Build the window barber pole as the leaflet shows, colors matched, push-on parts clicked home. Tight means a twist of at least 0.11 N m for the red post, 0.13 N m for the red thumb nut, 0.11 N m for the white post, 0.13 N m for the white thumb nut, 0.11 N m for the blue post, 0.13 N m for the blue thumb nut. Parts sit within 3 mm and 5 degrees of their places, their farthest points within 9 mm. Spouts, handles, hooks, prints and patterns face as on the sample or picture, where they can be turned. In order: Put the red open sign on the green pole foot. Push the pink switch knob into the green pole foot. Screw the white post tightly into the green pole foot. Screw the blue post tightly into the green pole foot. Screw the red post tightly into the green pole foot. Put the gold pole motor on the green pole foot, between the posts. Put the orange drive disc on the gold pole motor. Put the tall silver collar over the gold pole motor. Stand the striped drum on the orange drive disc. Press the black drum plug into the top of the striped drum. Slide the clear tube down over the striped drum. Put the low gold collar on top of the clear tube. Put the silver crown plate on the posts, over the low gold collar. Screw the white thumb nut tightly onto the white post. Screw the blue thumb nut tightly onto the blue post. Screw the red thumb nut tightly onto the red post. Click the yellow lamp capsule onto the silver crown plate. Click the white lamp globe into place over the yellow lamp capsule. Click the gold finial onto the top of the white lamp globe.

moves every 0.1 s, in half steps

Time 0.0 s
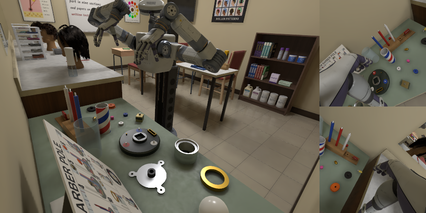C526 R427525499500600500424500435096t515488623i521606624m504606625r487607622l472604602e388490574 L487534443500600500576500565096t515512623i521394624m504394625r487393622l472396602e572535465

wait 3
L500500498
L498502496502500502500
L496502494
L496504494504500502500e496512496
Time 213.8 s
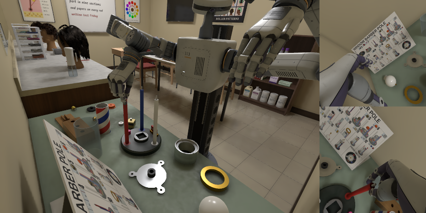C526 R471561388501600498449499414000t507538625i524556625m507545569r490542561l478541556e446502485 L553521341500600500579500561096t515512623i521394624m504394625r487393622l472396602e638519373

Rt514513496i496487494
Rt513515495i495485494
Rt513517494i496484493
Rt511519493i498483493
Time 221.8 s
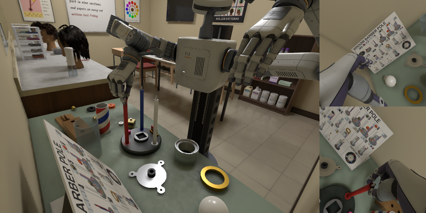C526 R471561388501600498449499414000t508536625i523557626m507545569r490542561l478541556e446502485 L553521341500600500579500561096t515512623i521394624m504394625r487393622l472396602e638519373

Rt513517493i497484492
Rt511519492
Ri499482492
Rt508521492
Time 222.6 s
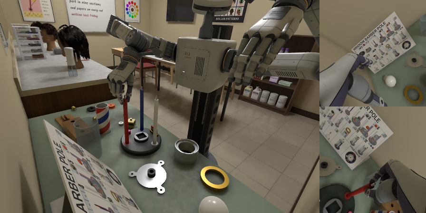C526 R471561388501600498449499414006t517532625i515561625m507545569r490542561l478541556e446502485 L553521341500600500579500561096t515512623i521394624m504394625r487393622l472396602e638519373

Rt495498500i504502500
Rt489501500i509499500
Rt487505500i511496500
Rt492507499i508494499
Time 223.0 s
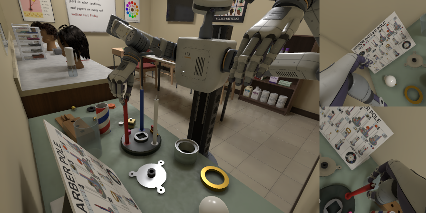C526 R471561388501600498449499414006t508532625i524562626m507545569r490542561l478541556e446502485 L553521341500600500579500561096t515512623i521394624m504394625r487393622l472396602e638519373

Rt500510499i501491499
Rt509514497i495486496
Rt513516496i494483494
Rt515511497i495487495
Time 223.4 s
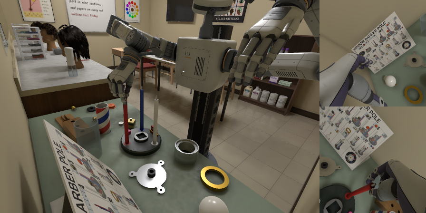C526 R471561388501600498449499414000t507539624i525556625m507545569r490542561l478541556e446502485 L553521341500600500579500561096t515512623i521394624m504394625r487393622l472396602e638519373

Rt514512497
Ri494486494
Rt513515495i495485493
Rt513516494
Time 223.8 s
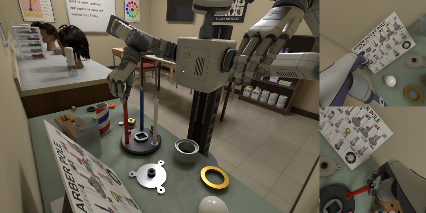C526 R471561388501600498449499414000t509536625i522558626m507545569r490542561l478541556e446502485 L553521341500600500579500561096t515512623i521394624m504394625r487393622l472396602e638519373

R500502500t512518493
Rt511519492
Rt510520492i499482492
hold
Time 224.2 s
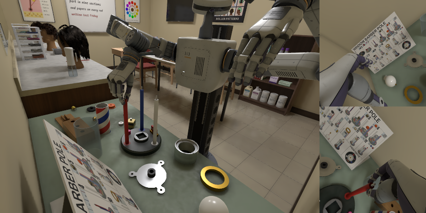C526 R471561388501600498449499414002t513535625i520559626m507545569r490542561l478541556e446502485 L553521341500600500579500561096t515512623i521394624m504394625r487393622l472396602e638519373

Rt504500500i496501500
Rt504497500i497504500
Rt502497500i498505500
Rt498498499i502503499
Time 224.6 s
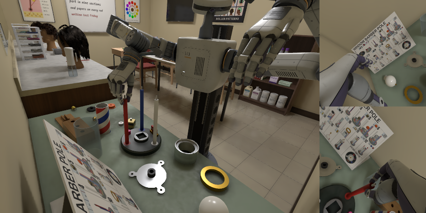C526 R471561388501600498449499414007t517531625i515562626m507545569r490542561l478541556e446502485 L553521341500600500579500561096t515512623i521394624m504394625r487393622l472396602e638519373

Rt492500500i507500500
Rt488503500i511497500
Rt489505500i510495500
Rt497508499i504493499
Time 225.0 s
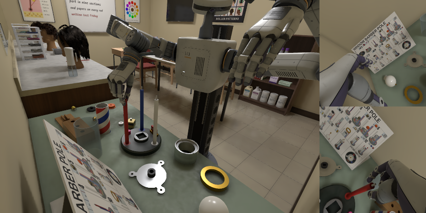C526 R471561388501600498449499414005t506533625i526561625m507545569r490542561l478541556e446502485 L553521341500600500579500561096t515512623i521394624m504394625r487393622l472396602e638519373

Rt506513498i497488497
Rt512517496i493483494
Rt515512498i494487496
Rt514512497
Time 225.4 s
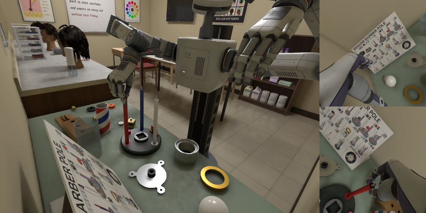C526 R471561388501600498449499414000t507538625i524556625m507545569r490542561l478541556e446502485 L553521341500600500579500561096t515512623i521394624m504394625r487393622l472396602e638519373

Ri496487495
Rt514514495i497486494
Rt514516494i497485493
Ri497484493
